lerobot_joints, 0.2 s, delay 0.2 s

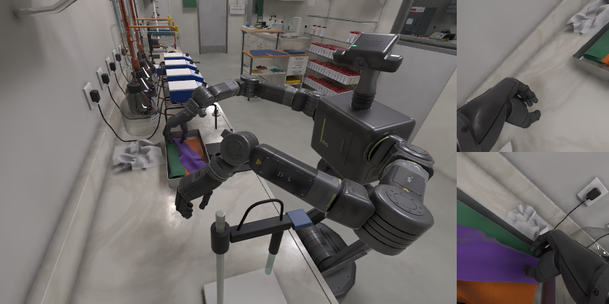R joints 104 47 -92 83 -114 59 -137, 671 -270 40, 13 0 -99, 99 0 13, 30, tips 15 25 124, 21 70 125, 4 69 125, -13 69 122, -27 71 109. L joints 109 35 -88 81 75 -70 39, 645 159 92, 1 -1 -100, -99 17 -1, 15, tips 15 -32 124, 21 -62 125, 4 -62 125, -13 -63 122, -27 -65 110. Torso joints 208. Base. Camera 675 561 547, -23 -79 -57, -96 26 2
{"right_j1.pos": 104.2, "right_j2.pos": 46.6, "right_j3.pos": -91.6, "right_j4.pos": 82.7, "right_j5.pos": -114.4, "right_j6.pos": 58.8, "right_j7.pos": -136.7, "right_grip.pos": 31, "right_thumb_x.pos": 14.9, "right_thumb_y.pos": 25.1, "right_thumb_z.pos": 124.4, "right_index_x.pos": 21.0, "right_index_y.pos": 70.3, "right_index_z.pos": 124.9, "right_middle_x.pos": 3.9, "right_middle_y.pos": 69.0, "right_middle_z.pos": 125.1, "right_ring_x.pos": -12.9, "right_ring_y.pos": 69.2, "right_ring_z.pos": 121.9, "right_little_x.pos": -27.3, "right_little_y.pos": 70.9, "right_little_z.pos": 109.0, "left_j1.pos": 109.0, "left_j2.pos": 35.1, "left_j3.pos": -87.6, "left_j4.pos": 80.7, "left_j5.pos": 75.1, "left_j6.pos": -70.0, "left_j7.pos": 39.0, "left_grip.pos": 16, "left_thumb_x.pos": 14.9, "left_thumb_y.pos": -31.5, "left_thumb_z.pos": 124.2, "left_index_x.pos": 20.8, "left_index_y.pos": -61.9, "left_index_z.pos": 125.0, "left_middle_x.pos": 4.0, "left_middle_y.pos": -62.1, "left_middle_z.pos": 125.1, "left_ring_x.pos": -12.8, "left_ring_y.pos": -62.9, "left_ring_z.pos": 121.6, "left_little_x.pos": -27.2, "left_little_y.pos": -65.2, "left_little_z.pos": 109.5, "t1.pos": 208.3, "forward.pos": 0.0, "left.pos": 0.0, "turn_left.pos": 0.0}

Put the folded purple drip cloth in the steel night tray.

{"right_j1.pos": 104.3, "right_j2.pos": 46.3, "right_j3.pos": -91.6, "right_j4.pos": 82.1, "right_j5.pos": -112.9, "right_j6.pos": 60.0, "right_j7.pos": -137.8, "right_grip.pos": 18, "right_thumb_x.pos": 14.9, "right_thumb_y.pos": 31.9, "right_thumb_z.pos": 124.4, "right_index_x.pos": 21.0, "right_index_y.pos": 66.1, "right_index_z.pos": 124.9, "right_middle_x.pos": 3.9, "right_middle_y.pos": 61.0, "right_middle_z.pos": 125.1, "right_ring_x.pos": -12.9, "right_ring_y.pos": 59.8, "right_ring_z.pos": 121.9, "right_little_x.pos": -27.6, "right_little_y.pos": 62.8, "right_little_z.pos": 109.0, "left_j1.pos": 109.0, "left_j2.pos": 35.1, "left_j3.pos": -87.6, "left_j4.pos": 80.7, "left_j5.pos": 75.1, "left_j6.pos": -70.0, "left_j7.pos": 39.0, "left_grip.pos": 16, "left_thumb_x.pos": 15.1, "left_thumb_y.pos": -31.3, "left_thumb_z.pos": 123.9, "left_index_x.pos": 20.9, "left_index_y.pos": -62.3, "left_index_z.pos": 125.0, "left_middle_x.pos": 3.9, "left_middle_y.pos": -62.4, "left_middle_z.pos": 125.1, "left_ring_x.pos": -12.8, "left_ring_y.pos": -62.9, "left_ring_z.pos": 121.6, "left_little_x.pos": -27.1, "left_little_y.pos": -65.2, "left_little_z.pos": 109.5, "t1.pos": 208.3, "forward.pos": -0.1, "left.pos": 0.0, "turn_left.pos": 0.0}
